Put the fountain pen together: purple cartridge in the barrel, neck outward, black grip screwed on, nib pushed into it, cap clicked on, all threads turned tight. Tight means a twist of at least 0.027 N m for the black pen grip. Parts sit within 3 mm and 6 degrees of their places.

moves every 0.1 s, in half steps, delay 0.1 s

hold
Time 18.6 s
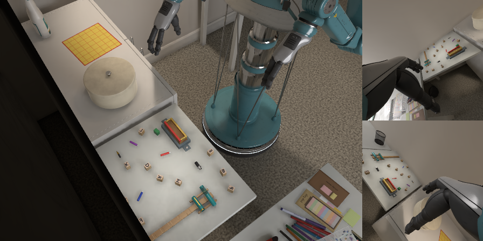C558 R486684444500600500435500424096t515488623i521606624m504606625e492669527 L570681406500600500565500576096t515512623i524395624m506394625e640679438

hold
Li501500500
Li502500500m501500500
Lm502500500
Li502500500
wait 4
Rm500498500
Ri498500500m500481499
Ri496500500m500456485
Ri495500500m501445462
Rm502458456
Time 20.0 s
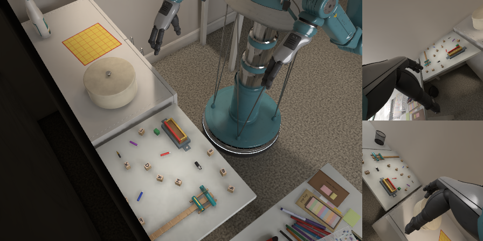C558 R486684444500600500435500424081t515488623i518606624m504562610e492669527 L570681406500600500565500576096t515512623i524395624m506394625e640679438

Ri498500500m502482468
hold
Rm501499493
Ri499499500 Li500502501
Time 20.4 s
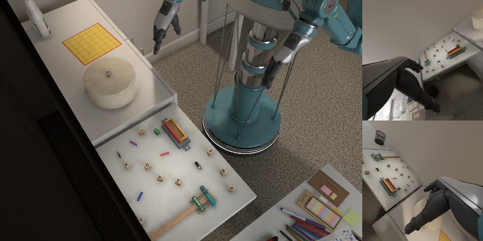C558 R486684444500600500435500424072t515488623i516605624m506544577e492669527 L570681406500600500565500576096t515512623i524395624m506394625e640679438

R492498499t500506501i499494501 L490500498t500495501i500509501m500506500
R478496495t500511501i500489501 L473500491500502500500t500489501i500514501m500512500
R454494490500498500500t500512501i500486498 L445498482500506500500t500489501i500512500m500512500
R432490487t500511499i500487493 L415498474500508500500t500487500i500510499m500512500
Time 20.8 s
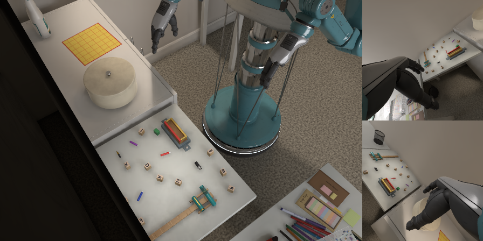C558 R482683443500600500436500423056t515498624i515593625m507543575e490668527 L564681404500600500566500575081t515503624i524408626m506404625e635679436

R415486485500496500500t500511493i500487485 L396498469500508500500t500488500i500511500m500512500
R410484483500496500500t500512486i501488485 L388498468500510500500t500488500i500512500m500512500
R408484482500496500500t500511484i501490490 L386496467500512500500t500488500i500513500m500512500e418468452
R408484482497496501500t501509488i502490496 L386496467499510502500t500489500i500512500m500512500e427458445
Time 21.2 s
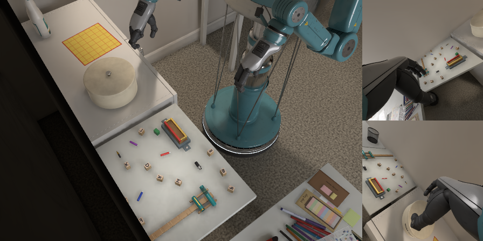C558 R463680440500600501438501422032t516513612i516576608m507543575e484662525 L542681398501600501571499570053t515488624i524422625m506419625e616675427

R408486482497496501500t501511494i501490499 L389498466499510502500t500490500i500512500m500512500e436448440
R412486484t501510498i501488500 L390498468501510503500t500491500i500510500m500512500e441438437
R428488486500498500500t501511499i500495500 L410498472501508503500t500490500i500505500m500507500e453440444
R450492491t501508500i501495500 L439498480499506502500t500491500i500503500m500505500e466458467
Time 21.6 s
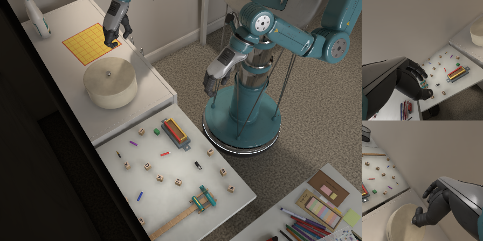C558 R445677437500600500440500420014t517525606i518564608m507543575e478655521 L520680391501600501576499565028t515477625i524435625m506433625e603663415

R474496496499498502500 L468500489t500496499i500504499m500503499e481480488
R490496498t500499500i500499499 Lt501484495i499510497m500510496
Rt500501498i501493497m500500498 L497500501t500498500i500501500m500501500
Rt500499500i500500501m499500499 L500500500t501488497i499504499m500505499
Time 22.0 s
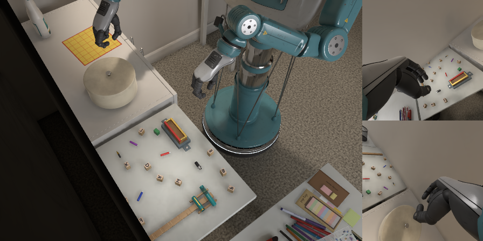C558 R442676436500600500440500420009t517529606i518561607m507543574e478653520 L515680390501600500577499564009t516465622i523441624m506440623e600660413

Rt500502499i500498500 Lt499506502i500495501m500497502
Rt501510497i501494497m500500498 Li500496501 B501501500
Rt500501500i500500499m500500501 B504506498
Rt500500501i499503501 Lt500503501 B509516495
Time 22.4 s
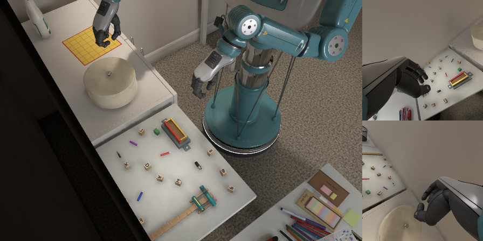C558 R442676435500600500440499420002t518534605i519558606m506543573e478653519 L515680389501600500577500564018t515470624i524436625m506437625e601660412

B516527491
B522536488
B527543486
B530549485
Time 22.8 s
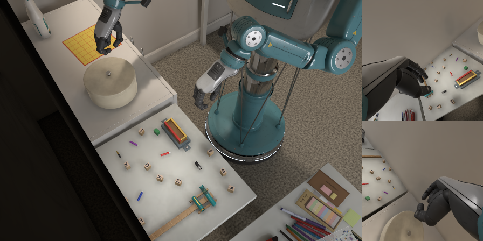C558 R445676424500600500437499422005t518532606i518562607m506543575e484653507 L517680375501600500579500561019t515470624i524436625m506437625e603660395

B532553484
B533554483
B532552483
B530549484
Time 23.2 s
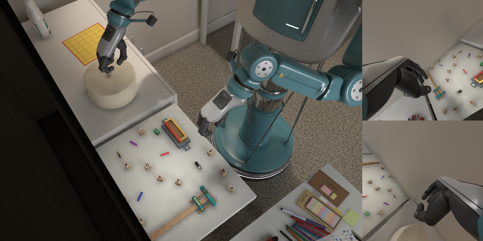C558 R449676404500600500434500425006t518532606i518562607m506543575e492653485 L519680352501600500582499557019t515470624i524436625m506437625e605660368

B527544485
B523537488
B517529491
B511519494
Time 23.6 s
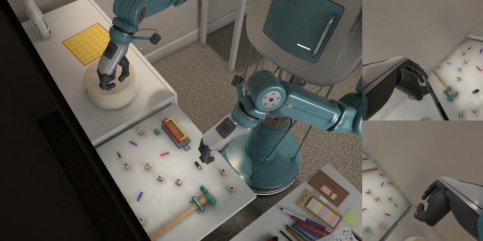C558 R452676390500600500431500428006t518532606i518562607m506543575e498653470 L519680335501600500584499554019t515470624i524436625m506437625e606660349

B505508497
hold
hold
hold
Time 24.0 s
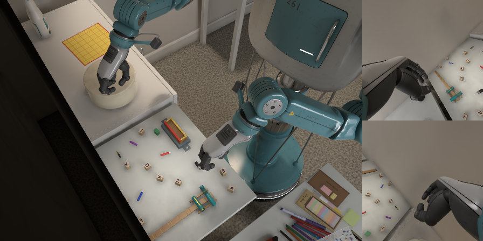C558 R452676390500600500430500428006t518532606i518562607m506543575e498653468 L518680334501600500584499554019t515470624i524436625m506437625e606660346

hold
hold
hold
hold
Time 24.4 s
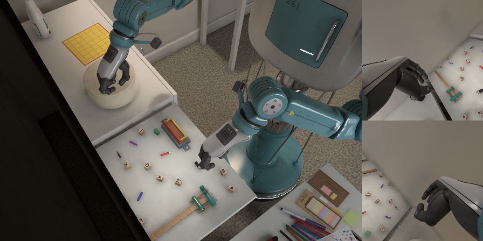C558 R452676389500600500430500428006t518532606i518562607m506543575e498653468 L519680334501600500584499554019t515470624i524436625m506437625e606660346

R500502500 L500502500
R500508500e501510498 L500508500e498510504
R500520500e502522496 L500520500e498524506
R500530500e500534496 L500530500e496536505
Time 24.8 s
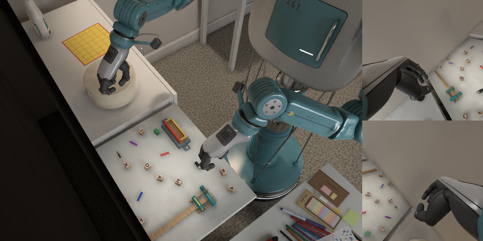C558 R452678389500600500430500428006t518532606i518562607m506543575e499655468 L519682334501600500584499554019t515470624i524436625m506437625e606662347

R500540500e499544497 L498538499e496546505
R500548500e501550498 L500548500e496552505
R500556500e503552499 L500556500e500556506
R500550500e501550498 L500550500e498552506
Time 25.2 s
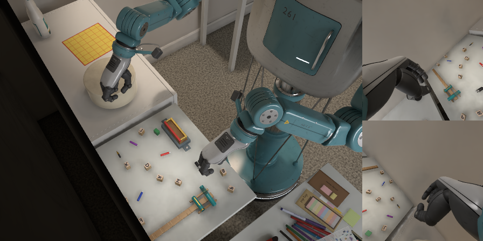C558 R452688389500600500430500428006t518532606i518562607m506543575e499665468 L519692334501600500584499554019t515470624i524436625m506437625e606673348

R500544500e499546497 L500544500e497548503
R498538499e496542498 L500538500e496544500
R500540500e496544498 L500540500e496544500
R500540500e496544498 L500540500e496546498
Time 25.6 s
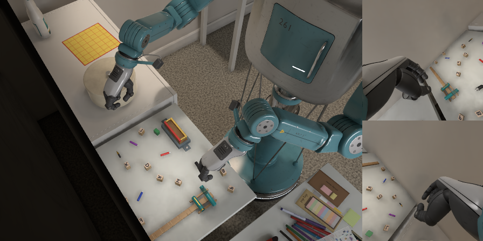C558 R452697389500600500430500428006t518532606i518562607m506543575e498675468 L519701334501600500584500554019t515470624i524436625m506437625e605683349

R500544500e496546498 L500544500e496548500
R498542499e494546498 L500542500e494548500
R500542500e495548496 L500542500e494548500
R500540500e495548496 L500540500e494548498
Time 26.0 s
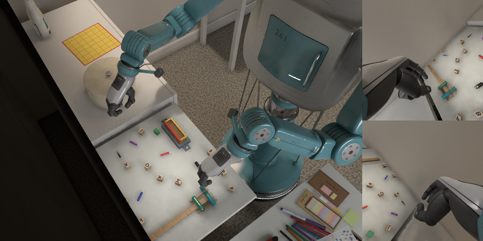C558 R451706389499600500430500428006t518532606i518562607m506543575e498685467 L519710334501600500584499554019t515470624i524436625m506437625e605693349

R500542500501500498500e494548498 L500542500e494548498
R500544500e494548498 L500544500e494550500
R500544500e496548498 L498544499501500498500e494550500
R500542500e496548498 L500542500e494548500
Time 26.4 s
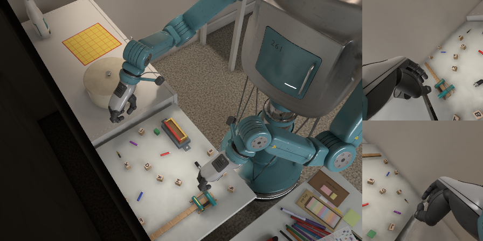C558 R452716389500600500430500428006t518532606i518562607m506543575e497695467 L519720334501600500584499554019t515470624i524436625m506437625e604704348

R500542500e496548498 L500540500e496548498
R500540500e494548500 L500540500e496550498
R500542500e494550500 L500544500e496552500
R500542500e494550500 L500542500e496552500
